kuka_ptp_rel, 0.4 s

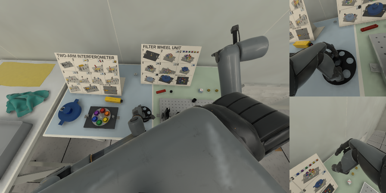R joints -24 28 44 134 17 -83 86, 336 -624 319, 64 -5 -77, -9 -100 -1, 19, tips 17 22 123, 26 71 125, 6 44 75, -13 40 66. L joints 17 20 -86 103 -19 -67 103, 322 -133 1, -5 -33 -94, -100 4 4, 20, tips 18 -21 107, 26 -71 108, 6 -44 75, -13 -40 67. Torso joints 796. Base. Head -28 60. Camera 108 -32 673, 44 -23 -87, -47 -88 0

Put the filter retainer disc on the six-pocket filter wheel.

R: PTP_REL {A1 0.03, A2 0.03, A3 -0.05, A4 -0.03, A5 -0.04, A6 -0.02, A7 0.03}
R: GRIP(19.3)
L: GRIP(14.0)
L: SET_thumb({thumb_x -0.4, thumb_y -2.5, thumb_z -0.2})
L: SET_index({index_x -0.7, index_y 2.4, index_z 0.0})
